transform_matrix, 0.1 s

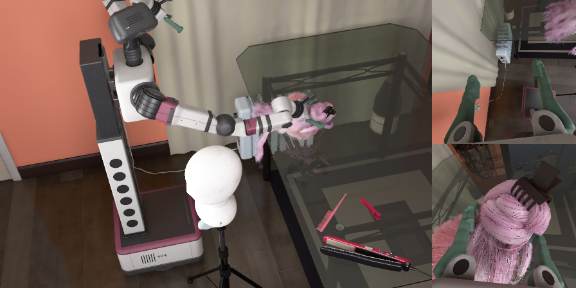R 754 -177 127, 83 22 -51, -3 -90 -43, 100. L 243 276 389, 61 23 -76, 31 -95 -5, 100. Camera 103 -1739 1480, 10 74 -67, 98 -19 -6
right matrix: 0.559 -0.031 0.829 0.754 -0.376 -0.900 0.220 -0.177 0.739 -0.435 -0.515 0.127; gripper: 0.100
left matrix: 0.730 0.305 0.612 0.243 0.202 -0.951 0.233 0.276 0.653 -0.046 -0.756 0.389; gripper: 0.100

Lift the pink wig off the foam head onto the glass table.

right matrix: 0.558 -0.030 0.830 0.754 -0.376 -0.900 0.220 -0.178 0.740 -0.434 -0.513 0.128
left matrix: 0.729 0.305 0.612 0.242 0.202 -0.951 0.233 0.276 0.653 -0.046 -0.756 0.389
